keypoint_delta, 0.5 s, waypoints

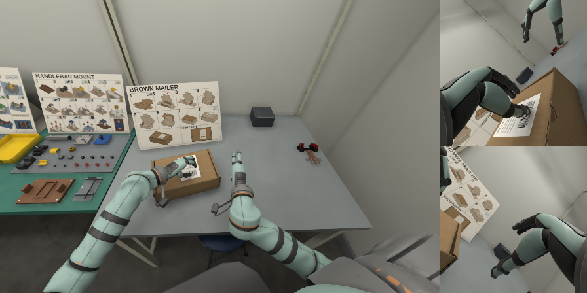R 69 453 348, 2 64 77, 1 -77 64, 79, tips 12 -7 104, 18 85 106, 3 85 105. L -89 494 364, 42 79 44, -54 61 -57, 26, tips 15 -15 106, 17 -54 105, 4 -54 106. Base. Head -22 40. Camera 1395, 3 71 70, 100 -4 0

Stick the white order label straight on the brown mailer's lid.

R501501501499496503500503498t500500500i500500500m500500500 L498508584504494505495504495t498491499i500500500m500500500 B500500500
